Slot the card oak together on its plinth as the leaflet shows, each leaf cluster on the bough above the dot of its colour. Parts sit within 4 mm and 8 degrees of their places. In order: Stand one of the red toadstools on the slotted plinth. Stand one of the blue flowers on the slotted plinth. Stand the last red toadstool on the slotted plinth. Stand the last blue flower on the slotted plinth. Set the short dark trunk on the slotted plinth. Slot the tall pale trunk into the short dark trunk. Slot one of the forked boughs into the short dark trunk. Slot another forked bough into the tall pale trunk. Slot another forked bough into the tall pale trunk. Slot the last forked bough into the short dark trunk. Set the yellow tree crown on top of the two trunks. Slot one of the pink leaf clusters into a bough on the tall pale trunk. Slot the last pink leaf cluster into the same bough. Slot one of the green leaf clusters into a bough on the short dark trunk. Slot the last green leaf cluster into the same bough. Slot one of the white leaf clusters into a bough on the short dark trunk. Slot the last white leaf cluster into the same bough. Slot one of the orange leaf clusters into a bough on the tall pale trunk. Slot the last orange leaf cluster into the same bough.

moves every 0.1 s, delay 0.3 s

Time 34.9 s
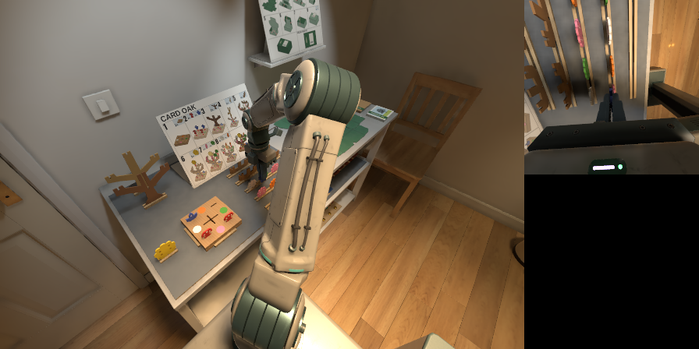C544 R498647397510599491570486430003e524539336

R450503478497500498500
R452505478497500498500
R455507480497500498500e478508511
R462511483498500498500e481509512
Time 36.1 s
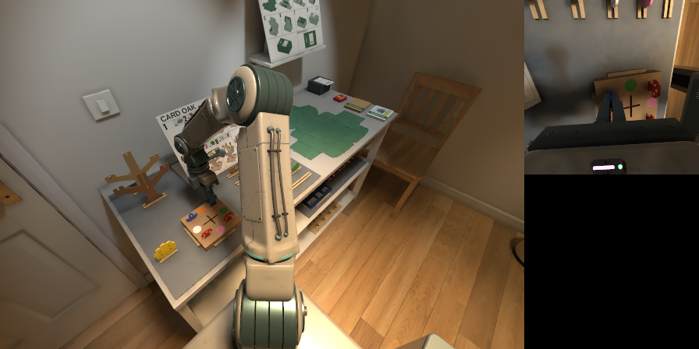C544 R456656378517597483569476431003e500544345

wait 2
R500501500
R500502500
R500502500
hold
R499501500
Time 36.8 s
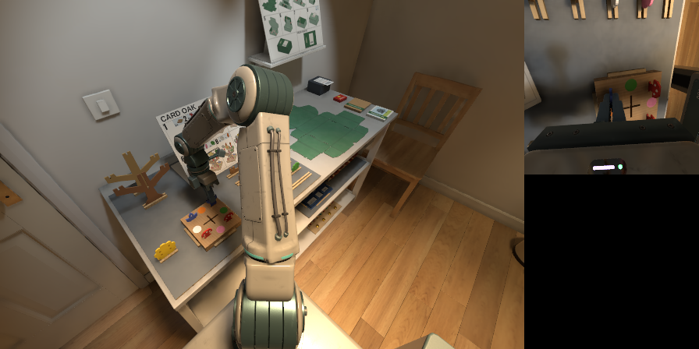C544 R456656378517597483569476431003e500544345

hold
R499501501501500501500
R500501501503500503500
R501501500506500505500
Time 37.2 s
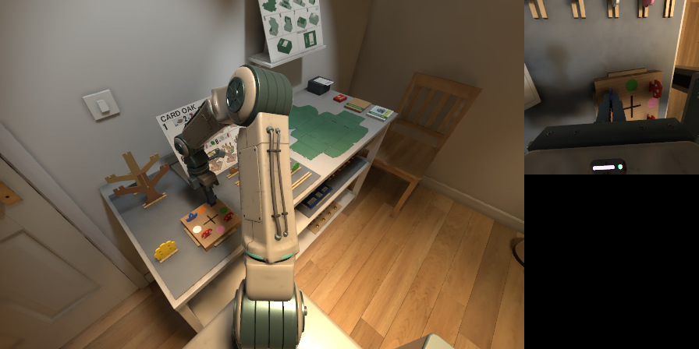C544 R456657378517597483569476431003e500544345

R501501499507500506500
R502502499507500507500
R502503499507500507500
R502504499506500506500
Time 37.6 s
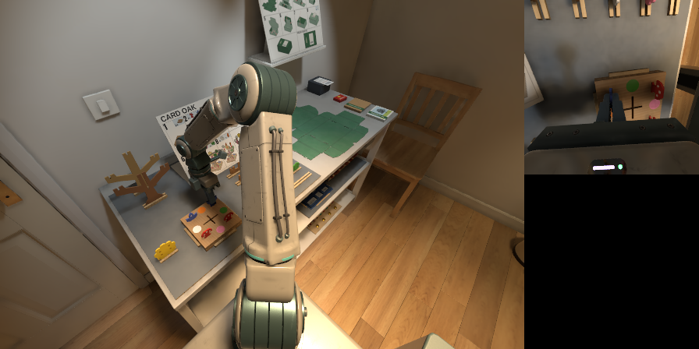C544 R456657378512599489570483430003e501542343

R502505499505500505500
R501505499
R501504500501500500500
hold
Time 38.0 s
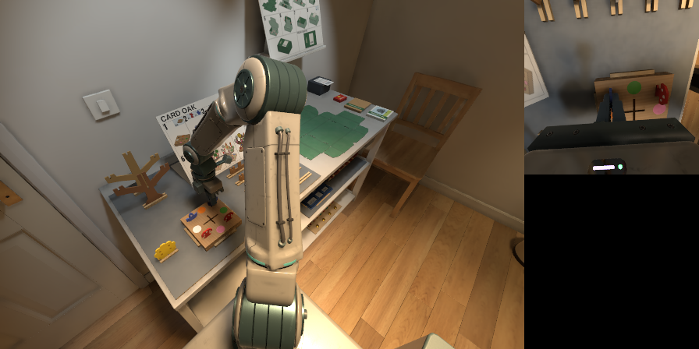C544 R457659377502600498571497429003e504539339

hold
hold
R500500500500500500523
hold
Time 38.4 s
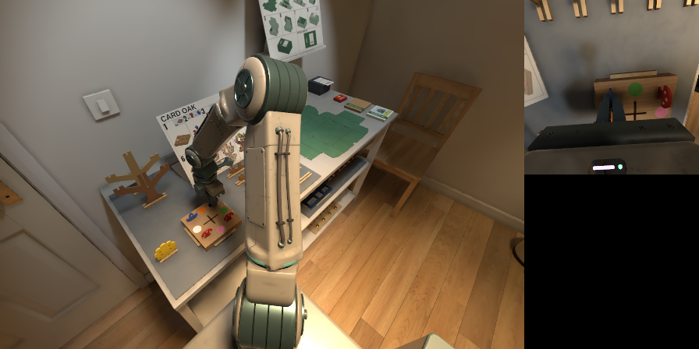C544 R457660377501600500571499429003e504538338

hold
hold
R500495500
R500486500
R498475500
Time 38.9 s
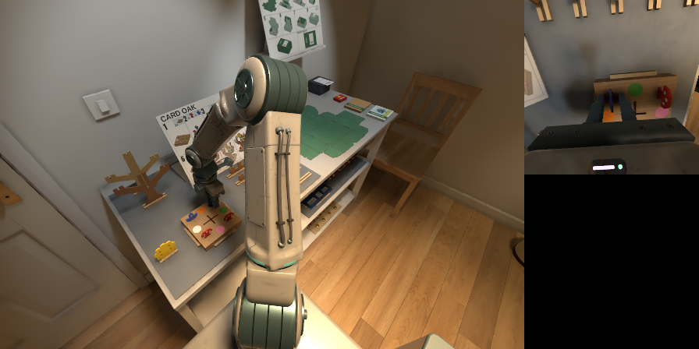C544 R457660377501600500571499429026e504538338

R495465500
R485462502499500501518
R472465504498500502500
R461470506497500503500
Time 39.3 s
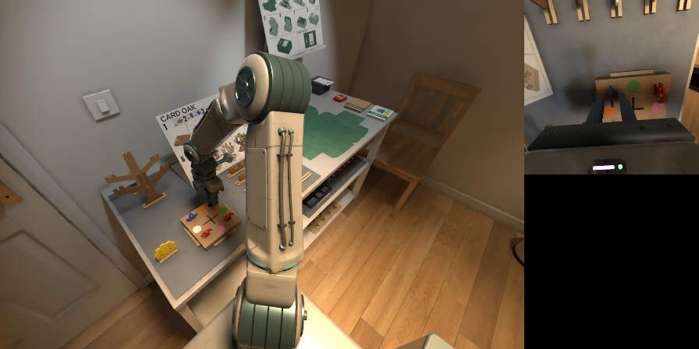C544 R456654377501600500571500429026e505536335

R456474507497500503500
R455478507497500503500
R454480507497500503500
R453481507497500504500e483515519
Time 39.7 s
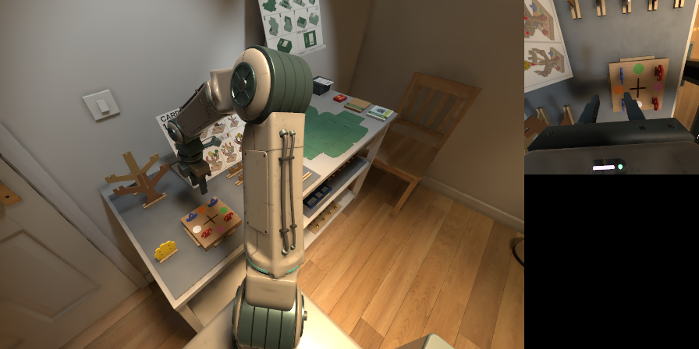C544 R445639379498600498570500429044e504533331

R453482507497500504500
R452485507497500503500
R451489507497500503500
R455500506498500503500
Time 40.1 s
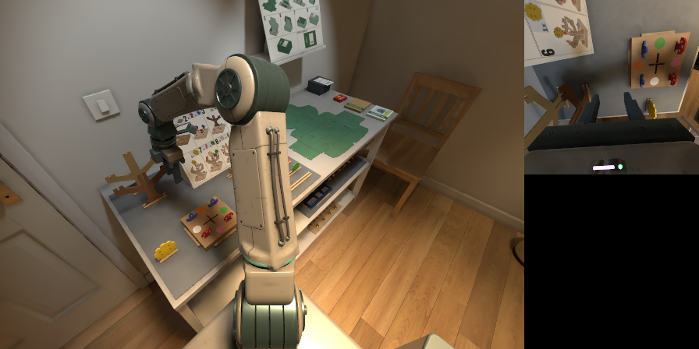C544 R425629382494600493570500429044e496539338

R465515506499500502500
R478525504
R490529501500500501500
R499525500
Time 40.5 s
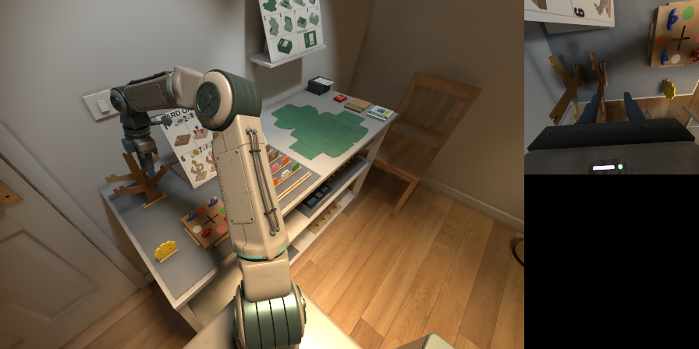C544 R405625384490599489570499429044e485547346

R501519500
R500512500
R500505500
hold
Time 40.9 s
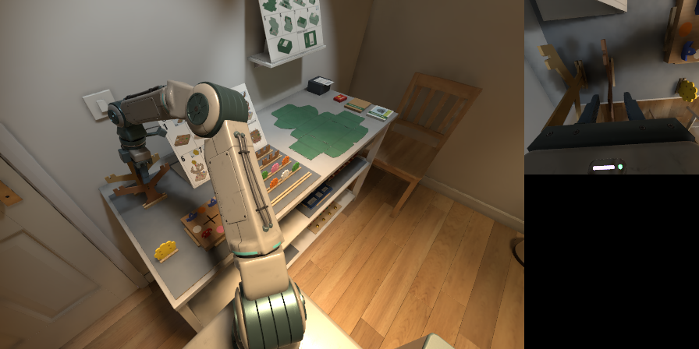C544 R399636385489599488571500429044e479553350

hold
hold
R500500500500500500460
R500500500500500500460
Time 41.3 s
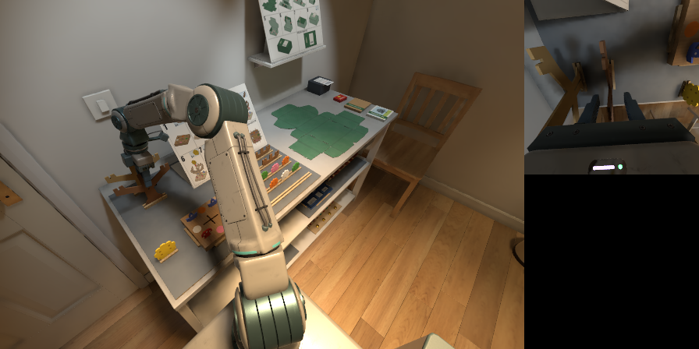C544 R399640385488599488571500429044e479554351

R500500500500500500470
hold
R500498500
R500490500
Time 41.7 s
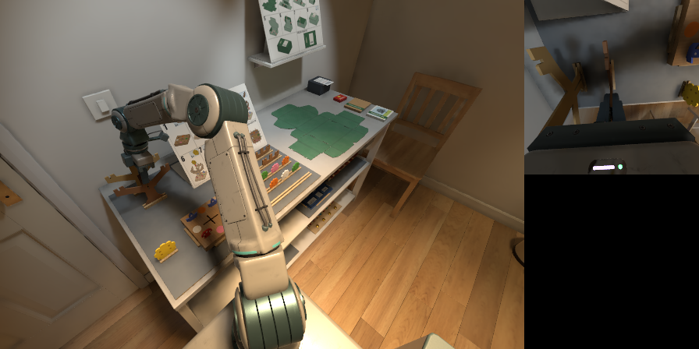C544 R399640385488599488571500429003e479554351

R502481499
R514474495499500500500
R528472489498500499500
R540476484497500497500
R547483482497500496500e532477482
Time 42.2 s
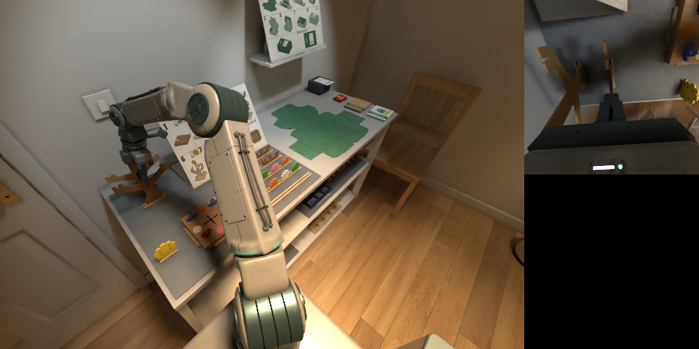C544 R400636385488599488571500429003e480553349

R550487481496500496500
R552489480496500496500
R551492479496500496500
R551496480496499496500
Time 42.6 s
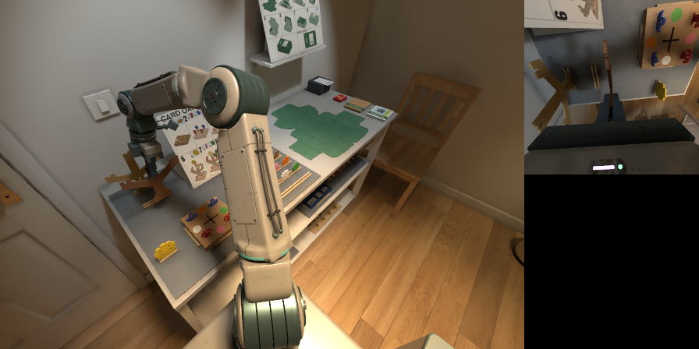C544 R415626379491599485570496429003e492542342

R550501481496499497500
R547507482496500497500
R535516486497500497500
R522523491498500498500
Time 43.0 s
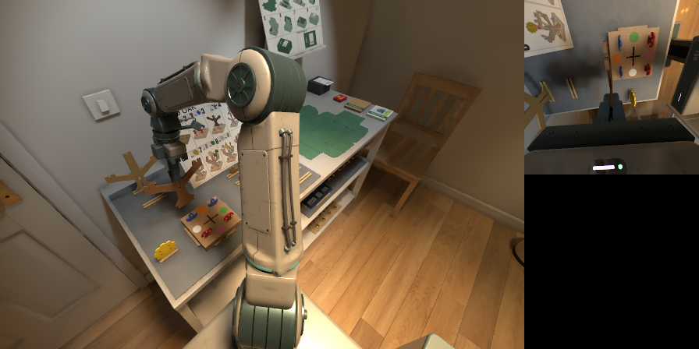C544 R437622371497598480570488430003e504533331

R511522497
R504516499
R501509499
hold
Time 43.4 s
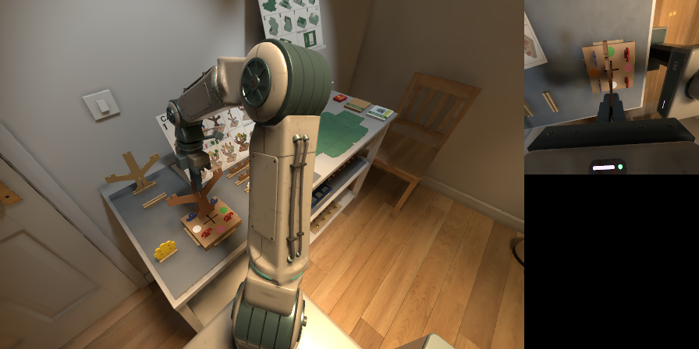C544 R453628365500597476570483430003e509530325

hold
hold
hold
R500501500499500499500
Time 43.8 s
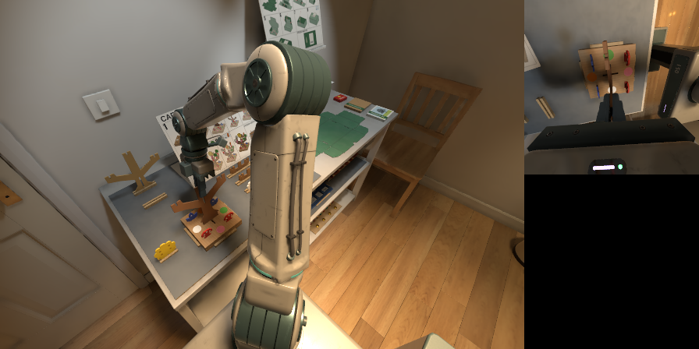C544 R454633365500597476570483430003e509531326

hold
R499502501
hold
R499500501
R499500501
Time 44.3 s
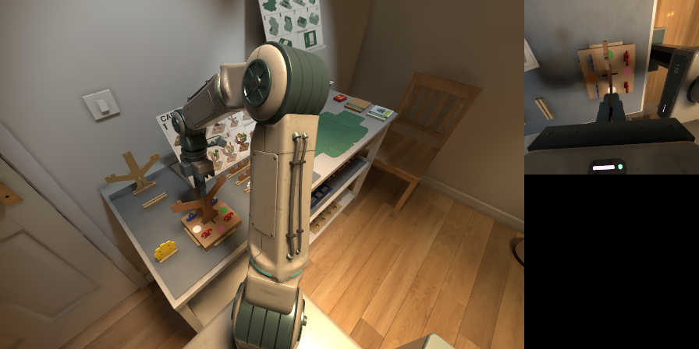C544 R454633365501597475569482430003e509531327

R499500501501500500500
R500501500502500501500
R502501499503500502500
R503501498503500503500
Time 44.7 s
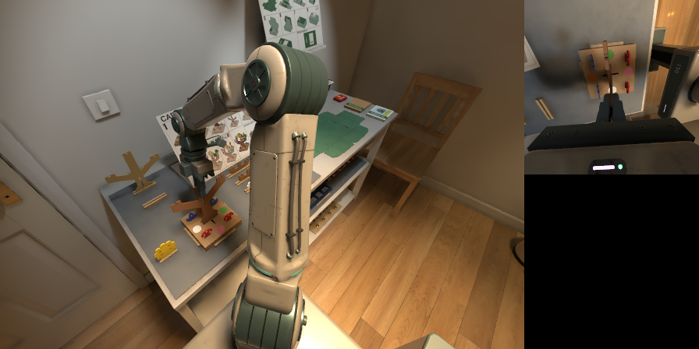C544 R453633365501597475569482430003e509532328

R503501497503500503500
R503501497503500503500
R503501497503500502500
R503502497503500502500
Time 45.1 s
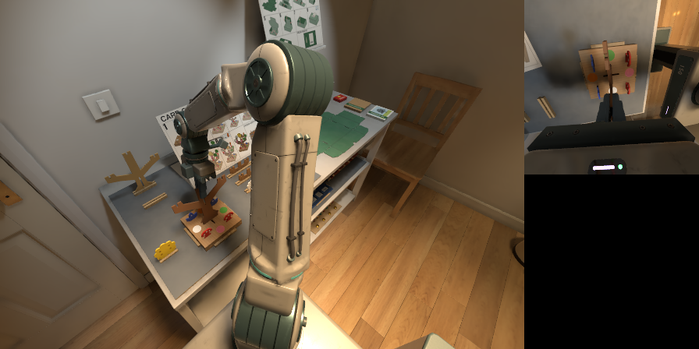C544 R454634364498598479570486430003e509530325

R504502497503500502500
R504502497503500503500
R504503497503500502500
R503503497502500502500
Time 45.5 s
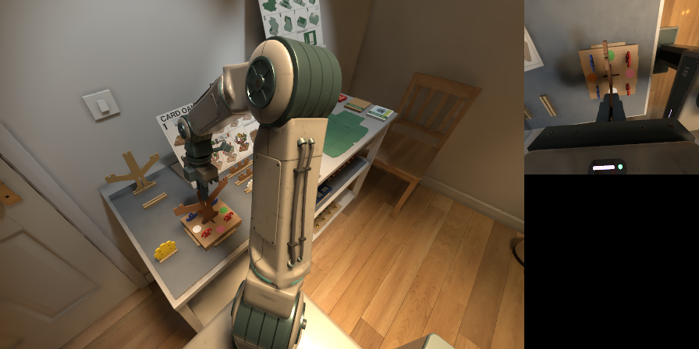C544 R455635363494598483570492429003e510528321

R502503498502500501500
R502503499501500501500
hold
hold
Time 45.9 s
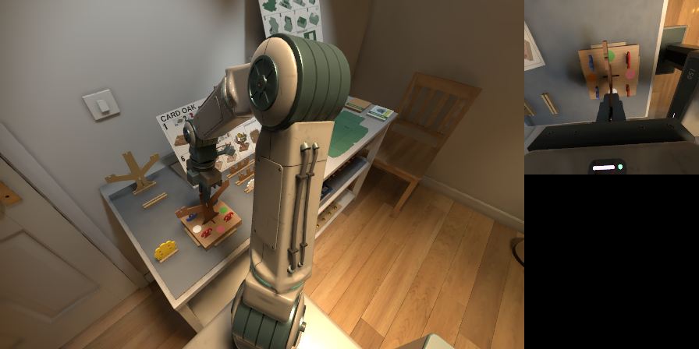C544 R457636362489599487571498429003e511526317

hold
R500500499500500499523
hold
hold
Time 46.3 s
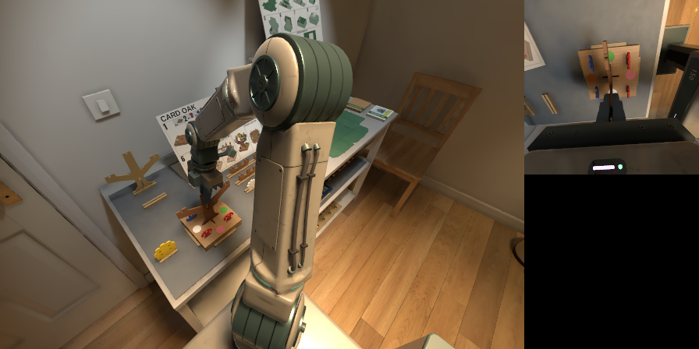C544 R457637362488599488571499429003e512526316

R500500500500500500500
R500497501
R500487500
R498476501
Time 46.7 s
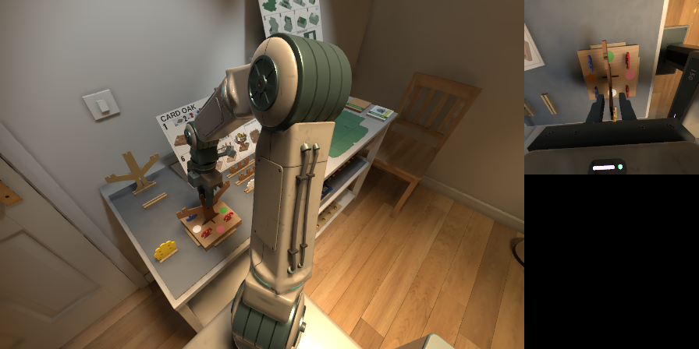C544 R457637361489599488571499429026e511526316

R492466504e497494485
R483463509500500500526e497497494
R469471517501500499500e495505515
R457481523502500498500
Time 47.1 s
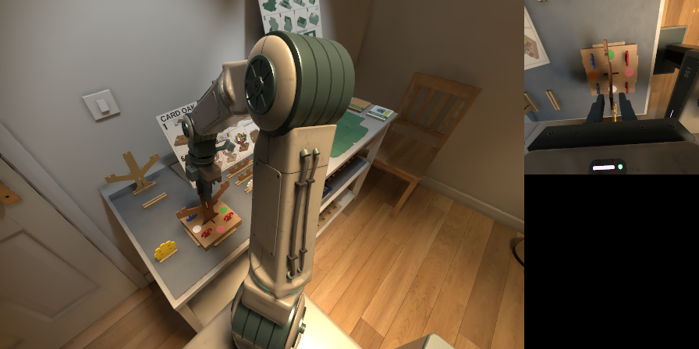C544 R456629362489599488571499429026e511525313

R452488526502500497500
R452490526502500497500
R452492526503500498500
R452493526503500498500
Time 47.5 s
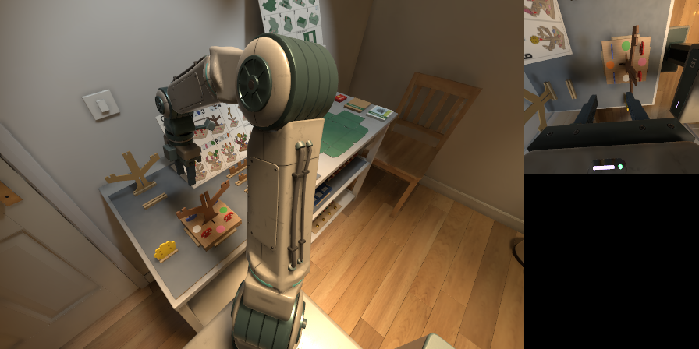C544 R442618370491599490571499429052e508526317

R452493526503500498500
R451493526503500498500
R451495526503500498500
R451496527503500498500
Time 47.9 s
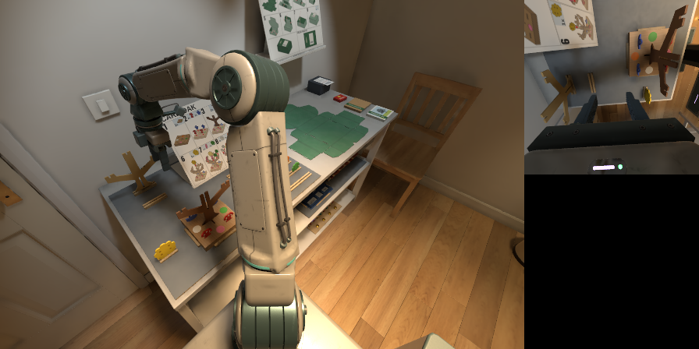C544 R421614381495600493571499429052e496535334

R451498527503500498500
R453504526503499498500
R459515523503499499500
R468524518
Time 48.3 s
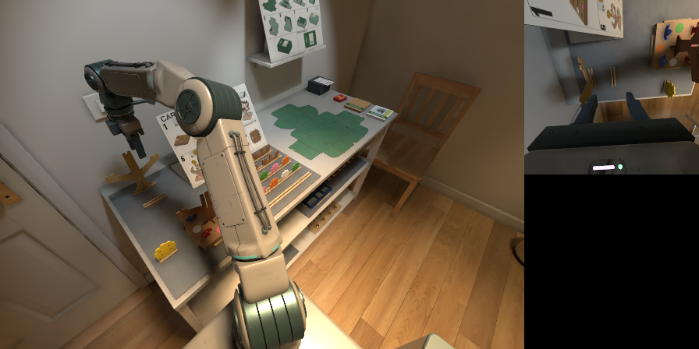C544 R399612392499600497570499429052e477549345

R483530510501500500500
R496531503
R502524501
R502516501
